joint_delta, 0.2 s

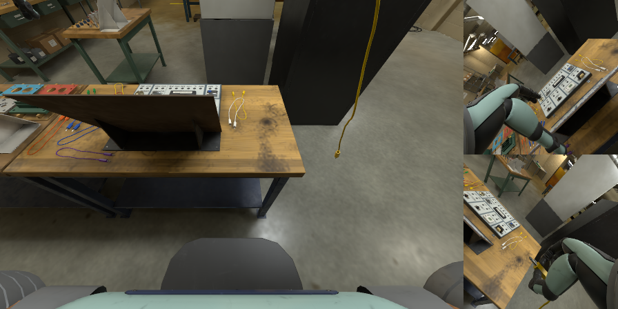R joints 125 64 -57 102 148 -136 119, 389 -120 548, 1 0 -100, 100 1 1, 2, tips 15 28 90, 16 48 92, 5 38 53. L joints 95 95 -42 101 136 -118 74, 424 363 496, 1 -1 -100, -100 0 -1, 81, tips 13 10 103, 18 -89 104, 3 -90 105. Torso joints 271. Base. Head 0 49. Camera 108 6 570, 59 0 -81, 0 -100 0

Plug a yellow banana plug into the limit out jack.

R486506507497493501488498t501506497i501494497m500500500 L508483494495496491511500 B535490500 E500499
